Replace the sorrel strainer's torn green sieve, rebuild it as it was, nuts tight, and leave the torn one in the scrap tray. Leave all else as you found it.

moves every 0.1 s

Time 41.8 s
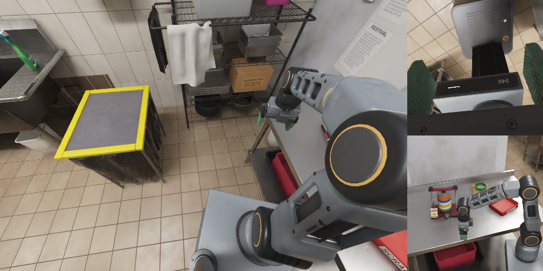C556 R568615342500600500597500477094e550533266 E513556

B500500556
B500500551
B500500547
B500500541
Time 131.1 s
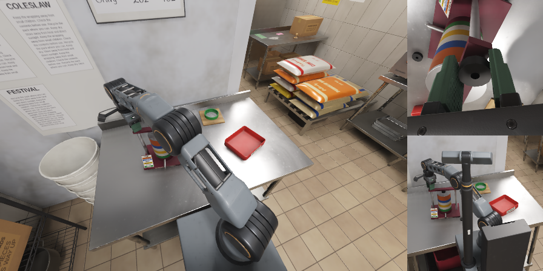C548 R422624374500600500437500577030e483568316 E482548

R500501500500500500500
R500499500
R499494499500503500500
R497488496500506500500
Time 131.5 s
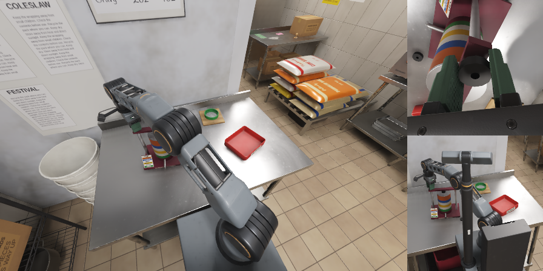C548 R421623374500600500438500578030e483568316 E482548

R490489489500510500500
R482495483500513500500
R478510481500516500500
R477523480500518500500
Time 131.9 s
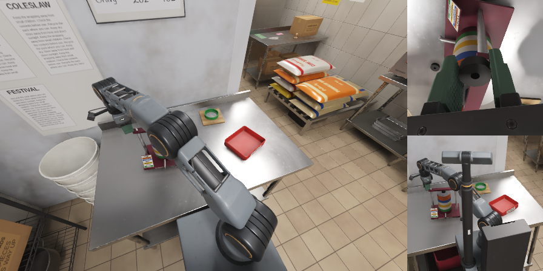C548 R415621368500600500453500589030e479569313 E482548

R480532483500518500500
R484535486500518500500
R487538488500519500500
R489539489500519500500
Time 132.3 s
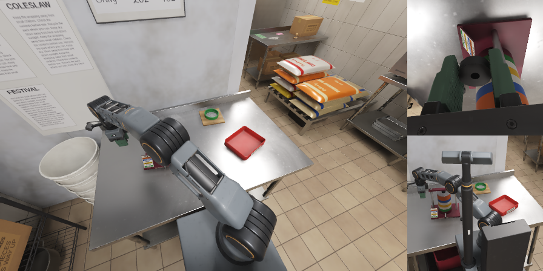C548 R407636361500600500480500598030e474573311 E482548

R490540490500519500500
R492540492500519500500
R493541493500518501500
R494541493500518501500
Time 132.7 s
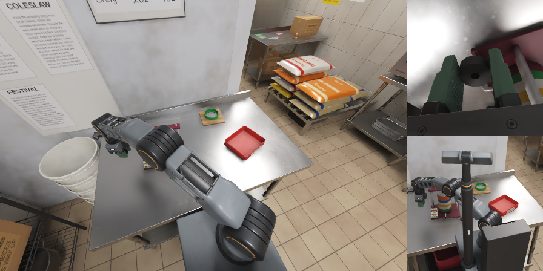C548 R403654357500600500508500600030e470580311 E482548

R495541494500519500500
R497541495500519500500
R498541496500518500500
R498538497500516500500
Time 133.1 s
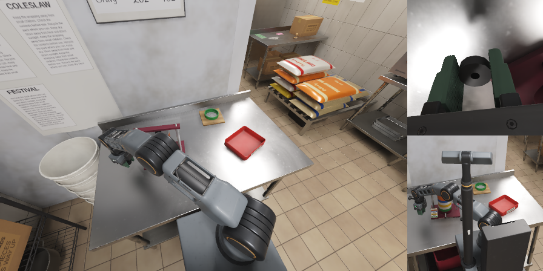C548 R402672355501600500535500594030e467589312 E482548

R499531498500510501500
R500524499
R501516500
R500511500
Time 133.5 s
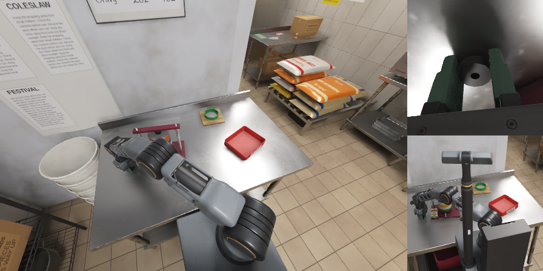C548 R402683355500600500543500590030e465595313 E482548

R500505500
R500502500
hold
hold
R500501500
R500500500500500500518
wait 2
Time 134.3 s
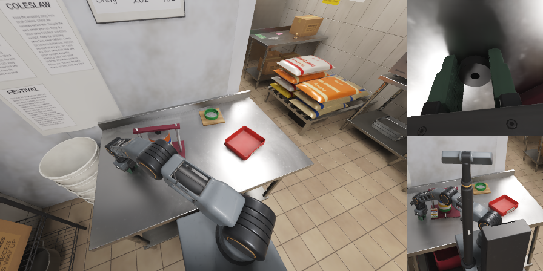C548 R401684355500600500543500590030e465596313 E482548

hold
hold
hold
hold
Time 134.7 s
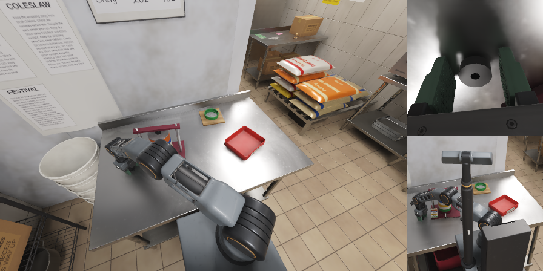C548 R401684355500600500543500590048e465596313 E482548

hold
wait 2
R501493500
R501485500500499500496
R503477498500498500500
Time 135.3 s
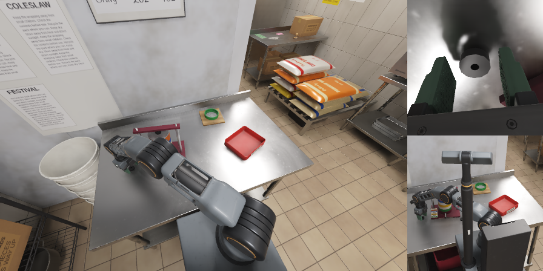C548 R402680355500600500542500591048e465594313 E482548

R506472494500496499500
R512463491500493500500
R517455489499491500500
R521451492499490500500
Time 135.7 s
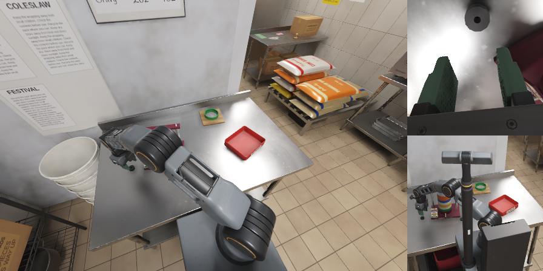C548 R407663351499600500532500595044e470578310 E482548

R522450495500490499500
R523449500500490499500
R523450505500489500500
R524451512500489500500
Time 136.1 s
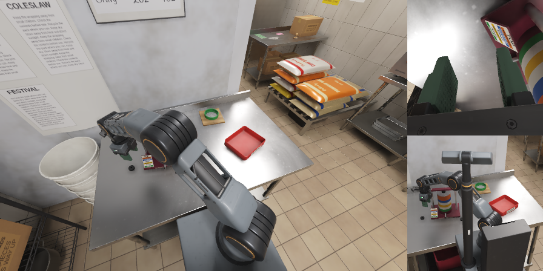C548 R417642351499600500517500599044e480562306 E482548

R525453516500490499500
R527456521500490499500
R529461525500489500500
R531466531500489500500
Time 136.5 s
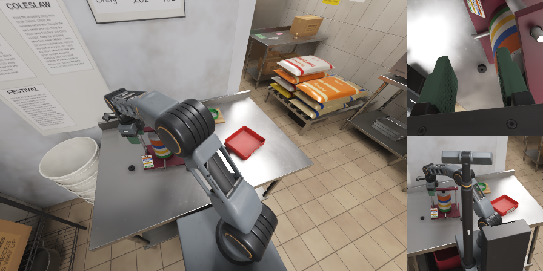C548 R429623361499600500501500600044e490554305 E482548

R531472534500490499500
R531482536500491499500
R530491533500492500500
R522500524500494500500
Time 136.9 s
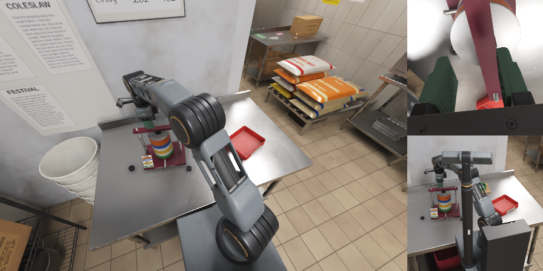C548 R442616375500600500488500599044e496554310 E482548

R513506514500496500500
R505506506
hold
hold
hold
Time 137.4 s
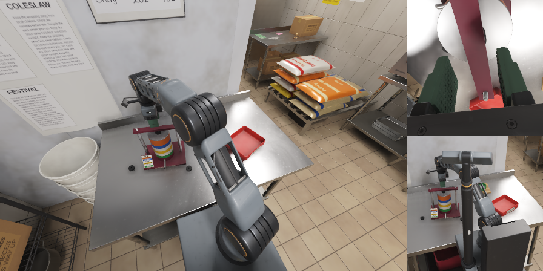C548 R444618377500600500486500599044e497554312 E482548

R500506500
R500512500
R500518500500499500500
R500520500
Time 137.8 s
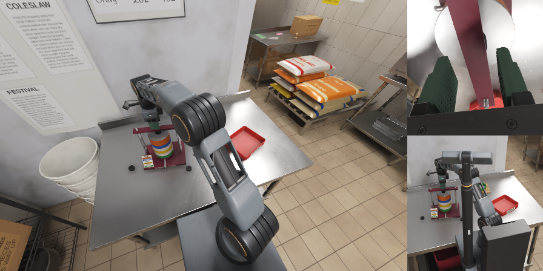C548 R444623377500600500485500599044e496555313 E482548

R500518499
R500513500
R500507500
hold
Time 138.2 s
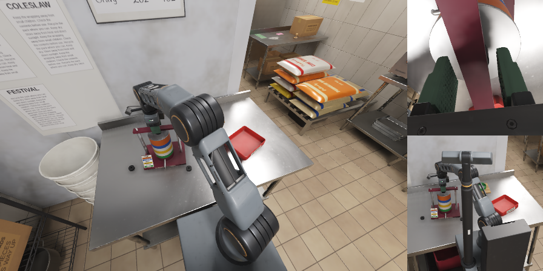C548 R444629377500600500485500599044e495556314 E482548

hold
R500500500500500500460
R500500500500500500460
R500500500500500500460
hold
R500499500500500500460
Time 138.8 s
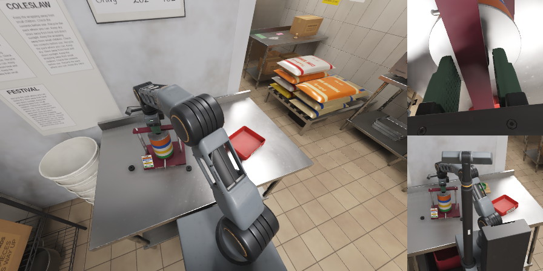C548 R444629377500600500485500599032e495556314 E482548

hold
hold
hold
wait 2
R500495500
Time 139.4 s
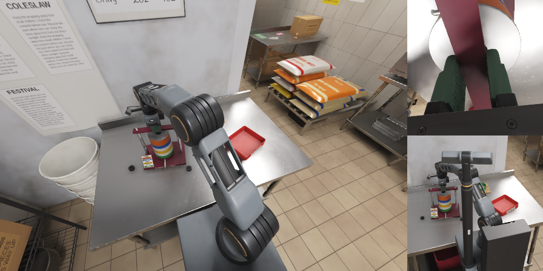C548 R444629377500600500485500599025e495556314 E482548

R500490500
R500483500
R501478498
R502480493
